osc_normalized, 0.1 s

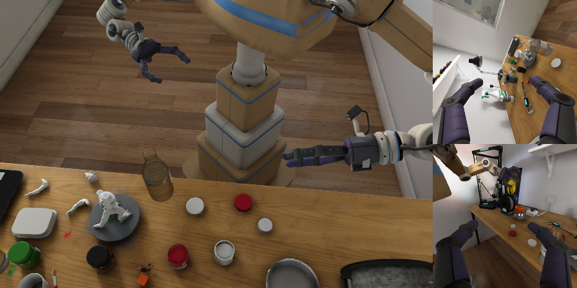R 325 -12 285, -6 100 -4, 100 6 -6, 87, tips 0 -55 147, 0 49 147. L 364 438 378, 69 -66 -29, -46 -10 -88, 83, tips 0 53 146, 0 -47 147. Camera 682 577 882, -38 -43 -82, -74 67 0

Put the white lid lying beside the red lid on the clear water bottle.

[0.016, 0.118, -0.065, 0.011, -0.014, -0.068, -0.47, 0.000, 0.000, 0.000, 0.000, 0.035, -0.004, -0.006, -0.007, -0.107, 0.266, -0.129, -0.072, -0.13, 0.000, -0.021, 0.000, 0.000, -0.023, 0.000]
